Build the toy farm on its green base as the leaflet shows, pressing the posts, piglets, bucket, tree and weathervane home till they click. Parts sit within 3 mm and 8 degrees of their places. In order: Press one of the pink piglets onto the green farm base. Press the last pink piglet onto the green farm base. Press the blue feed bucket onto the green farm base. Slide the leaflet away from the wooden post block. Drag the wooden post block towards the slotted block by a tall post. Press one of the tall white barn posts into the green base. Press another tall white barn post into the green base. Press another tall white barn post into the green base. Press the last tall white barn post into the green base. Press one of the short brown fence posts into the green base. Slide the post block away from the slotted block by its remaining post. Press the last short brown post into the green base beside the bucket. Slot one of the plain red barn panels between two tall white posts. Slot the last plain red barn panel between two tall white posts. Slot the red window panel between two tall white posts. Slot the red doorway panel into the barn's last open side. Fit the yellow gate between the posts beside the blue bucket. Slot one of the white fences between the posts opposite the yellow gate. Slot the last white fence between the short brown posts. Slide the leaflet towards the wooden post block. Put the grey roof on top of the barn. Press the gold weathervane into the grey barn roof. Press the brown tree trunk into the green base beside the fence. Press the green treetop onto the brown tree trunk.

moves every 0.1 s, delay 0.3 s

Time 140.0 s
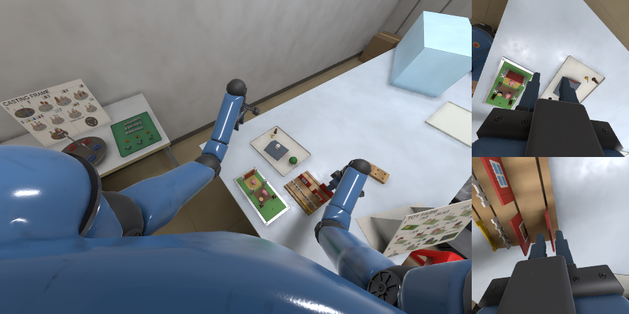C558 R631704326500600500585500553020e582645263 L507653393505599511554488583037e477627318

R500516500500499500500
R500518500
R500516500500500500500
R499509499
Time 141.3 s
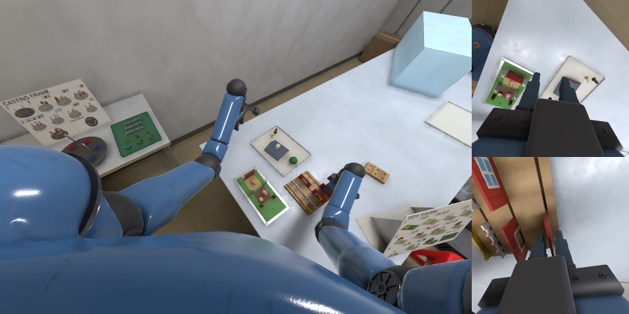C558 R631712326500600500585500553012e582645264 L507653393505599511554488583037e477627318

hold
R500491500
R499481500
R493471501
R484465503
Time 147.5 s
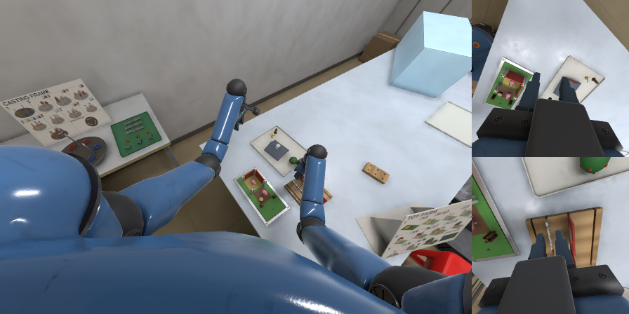C558 R592701342499600500585501553020e569647266 L508653393505599511554488583037e477627318

hold
hold
hold
R500508499
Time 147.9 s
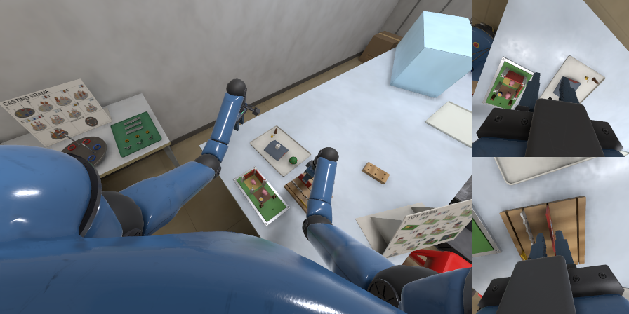C558 R603704341499600500585501553020e572646267 L507653393505599511554488583037e477627318

R501516499
R500518499
R500516500
R500510500
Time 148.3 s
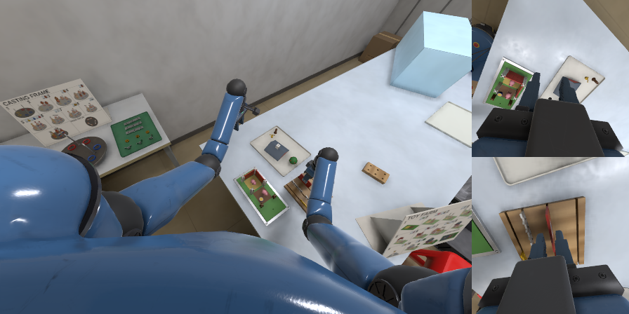C558 R604705341500600500585500553020e573646267 L508653393505599511554488583037e477627318

hold
hold
R500499500500500500480
hold
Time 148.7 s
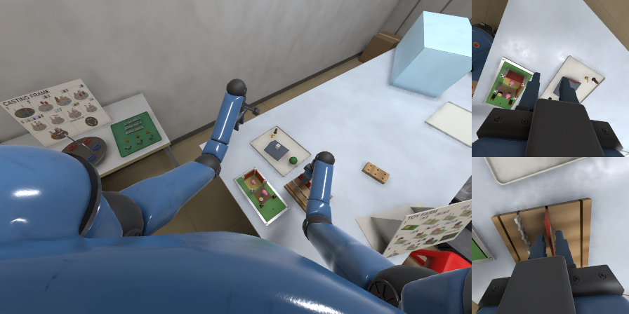C558 R604712341500600500585500553020e573645268 L508653393505599511554488583037e477627318

hold
hold
hold
hold
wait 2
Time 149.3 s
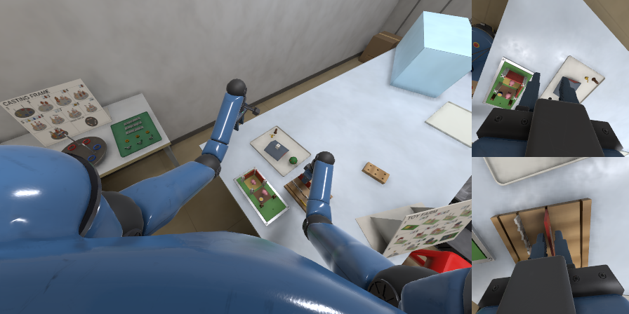C558 R604712341500600500585500553011e573645268 L508653393505599511554488583037e477627318

R499491499
R498481499
R490474499
R480470498
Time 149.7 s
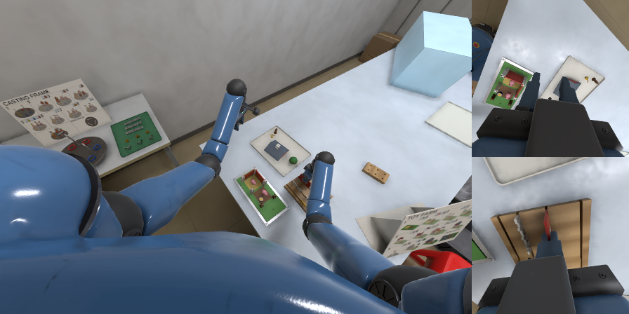C558 R604711341500600500585500553003e573645268 L507653393505599511554488583037e477627318

R465471497500500500500
R453475496
R446481495
R444485495
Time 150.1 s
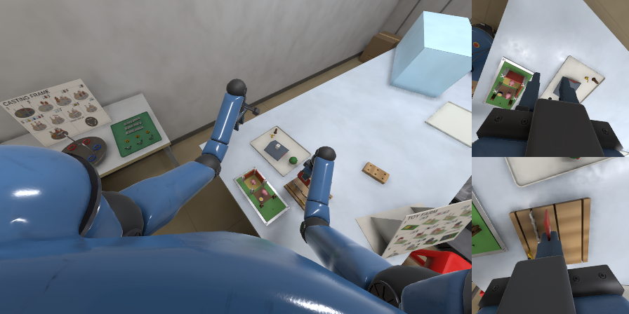C558 R597699340500600500585500553003e570647266 L507653393505599511554488583037e477627318

R443488495500499501500
R443490495
R442492495
R442495495
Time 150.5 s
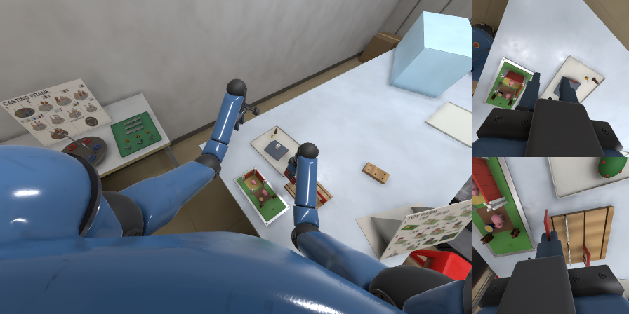C558 R574691339501600500585499553003e563649261 L508653393505599511554488584037e477627318

R442500495499499500500
R442503495
R443505496
R447507496
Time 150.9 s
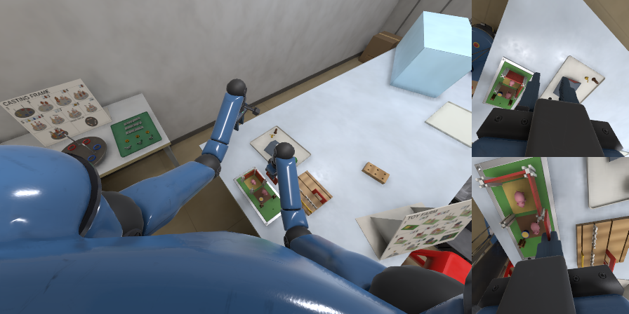C558 R548688337501600501584499554003e556650259 L508653393505599511554488583037e477627318

R460506497
R475504498
R488502499
R496501500
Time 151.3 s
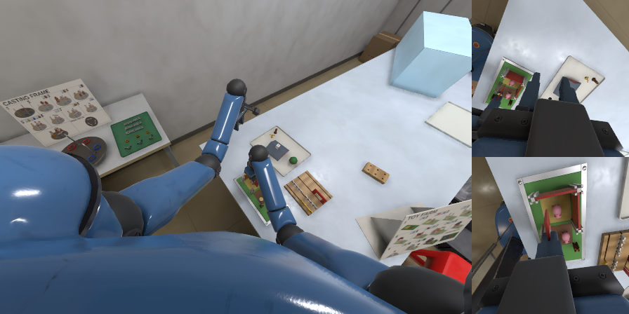C558 R524691335501600500584499555003e549649261 L508653393505599511554488583037e477627318

R499500500500499501500
hold
hold
R500504501501500500500
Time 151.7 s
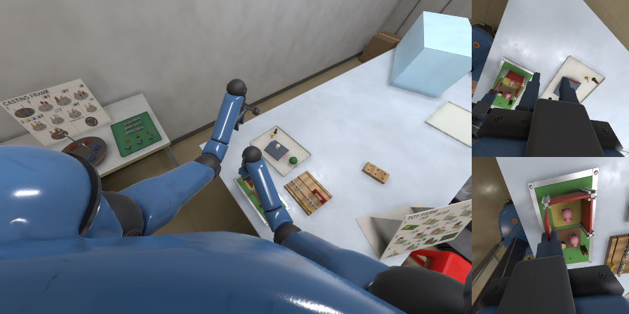C558 R520692335500600500584500555003e547648261 L508653393505599511554488583037e477627318

R500508501
R500512500
R500515500
R500520500
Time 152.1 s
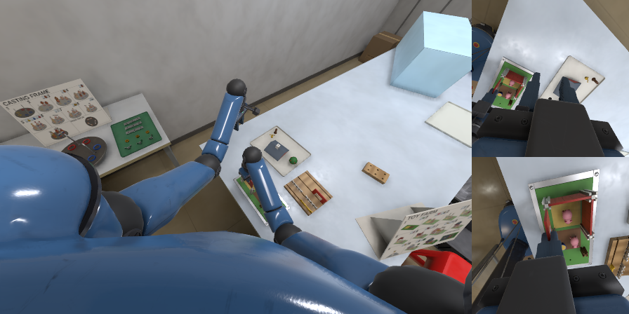C558 R520693335500600500583500555003e548649261 L508653393505599511554488583037e477627318

R500524500
R500525500
R500524500
R500517500
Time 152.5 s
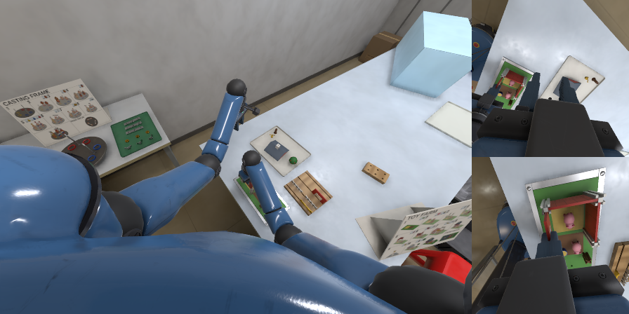C558 R520701335500600500583500555003e548649260 L507653393505599511554488583037e477627318

R500510500
R500504500
hold
hold
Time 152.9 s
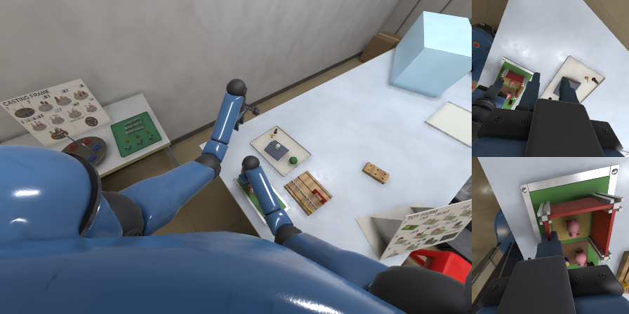C558 R520710335500600500583500555003e548649260 L508653393505599511554488583037e477627318

R500501500500501500511
hold
R500501499501500501500
hold
hold
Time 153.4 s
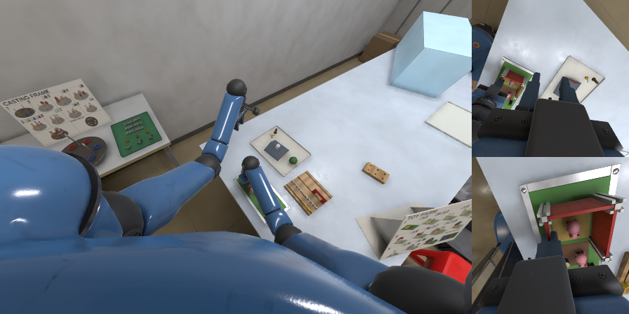C558 R520710335500600500584500555003e548649260 L508653393505599511554488583037e477627318

R500500500500500500500
hold
hold
hold
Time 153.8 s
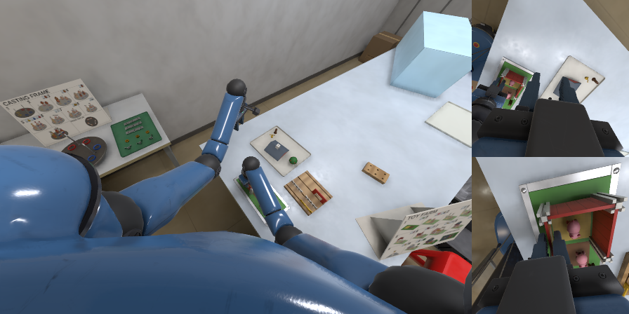C558 R520711335499600501584500555014e548649260 L508653393505599511554488583037e477627318

R500490500
R501479500500500500506
R507469499
R517464497
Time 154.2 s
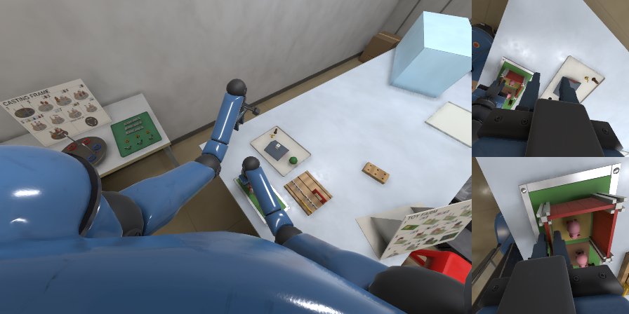C558 R520710335500600501584500555014e548649260 L508653393505599511554488583037e477627318

R534473494
R550486491499500499500
R558494490
R560497491
